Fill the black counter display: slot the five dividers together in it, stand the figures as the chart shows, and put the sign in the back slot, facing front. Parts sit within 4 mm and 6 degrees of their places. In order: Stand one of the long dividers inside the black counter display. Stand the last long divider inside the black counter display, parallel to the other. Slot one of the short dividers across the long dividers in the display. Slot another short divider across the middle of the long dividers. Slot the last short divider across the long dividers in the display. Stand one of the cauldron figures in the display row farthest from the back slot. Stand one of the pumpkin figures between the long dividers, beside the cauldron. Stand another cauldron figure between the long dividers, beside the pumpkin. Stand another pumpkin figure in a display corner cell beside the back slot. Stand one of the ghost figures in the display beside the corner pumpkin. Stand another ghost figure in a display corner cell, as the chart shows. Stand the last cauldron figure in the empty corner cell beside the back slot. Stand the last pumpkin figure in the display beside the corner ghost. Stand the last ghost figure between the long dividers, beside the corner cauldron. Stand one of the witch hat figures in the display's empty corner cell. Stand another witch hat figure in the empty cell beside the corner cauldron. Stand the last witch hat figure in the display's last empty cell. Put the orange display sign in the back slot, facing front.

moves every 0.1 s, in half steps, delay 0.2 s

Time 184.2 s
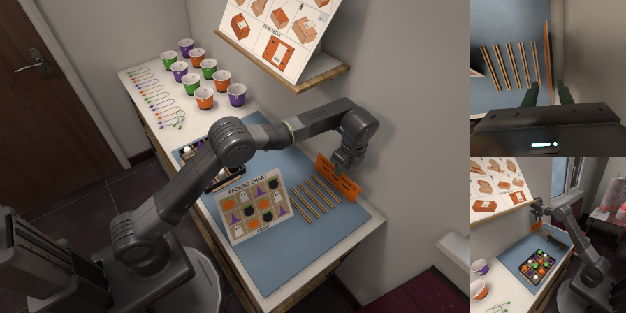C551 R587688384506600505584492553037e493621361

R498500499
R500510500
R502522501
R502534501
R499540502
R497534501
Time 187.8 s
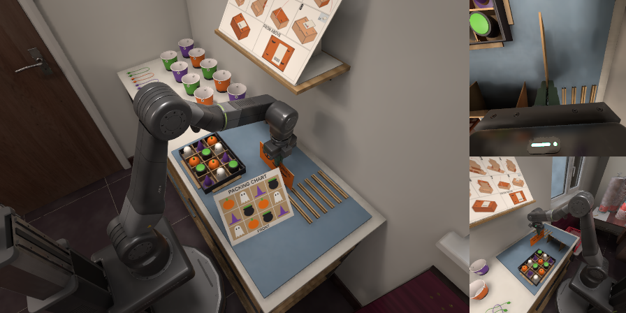C551 R531693399503600501584497553002e456592360

R414474561500500504500
R411472557498500503500
R411470550
R415474546
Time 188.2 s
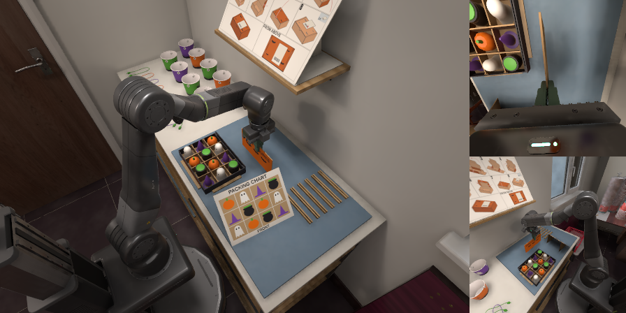C551 R513688413501600501584499554002e446590362

R427480538
R442490528
R460500516
R480506507
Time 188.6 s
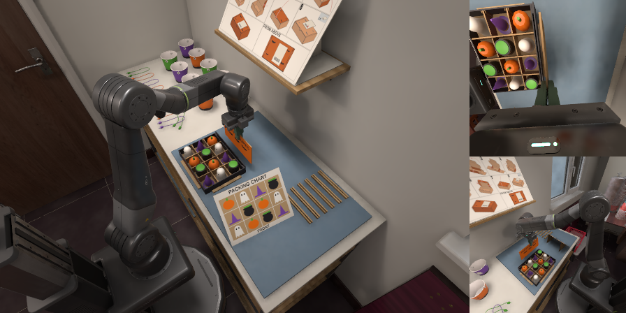C551 R496683424501600500584499554002e437587362

R492506502
hold
hold
hold
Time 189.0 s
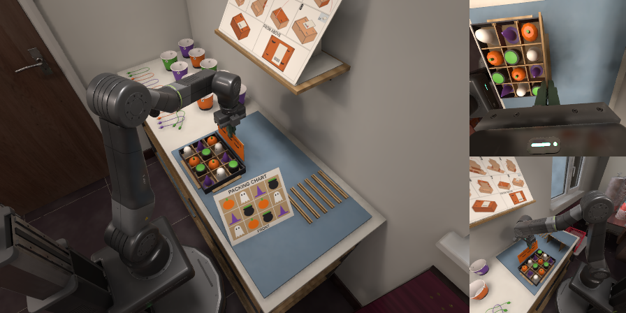C551 R490684426500600500584500554002e435587363

hold
hold
R502498497
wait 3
R489504498503500502500
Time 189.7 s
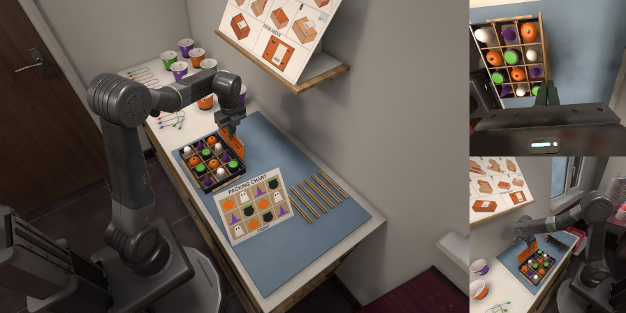C551 R490684426500600500584500554002e435587363

R482508499505500503500
R484510500505500503500
R489510498
R496512500
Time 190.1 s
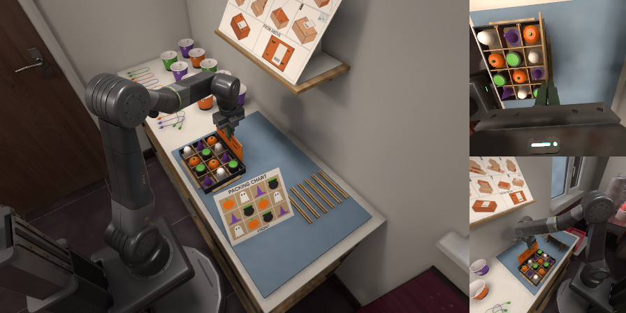C551 R488685427499600502584500554002e434586362

R498510499
R502506501
R505502503
R504506500
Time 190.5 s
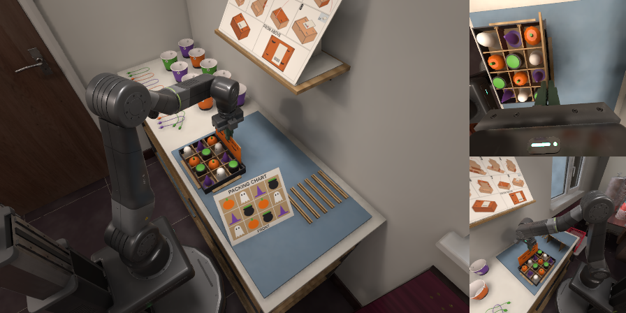C551 R487688427498600503584500554002e434587362

R501510498
R501506494
R502502492
R501504494498500499500
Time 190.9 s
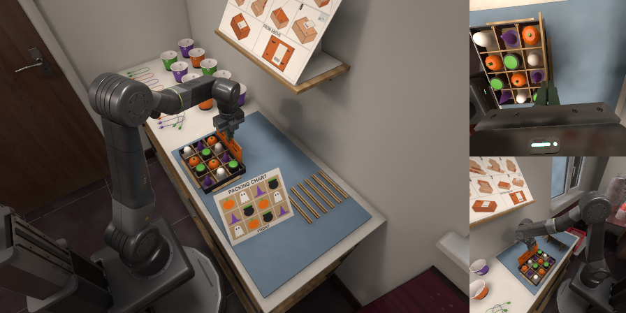C551 R488689427498600503584500554002e435587364

R498510499495500497500
R496520502
R496524502
R497524501498500499500
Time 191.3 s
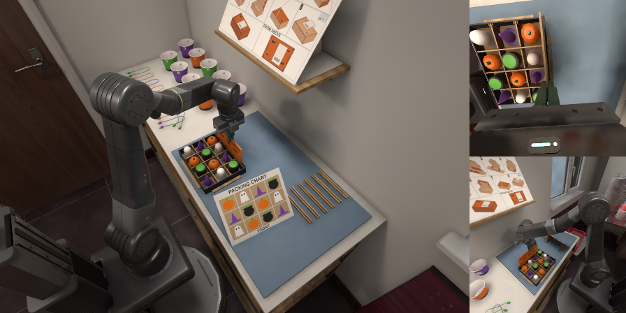C551 R488691427500600501584500554002e435588364

R498520499
R498516499
R499510497
R499506497
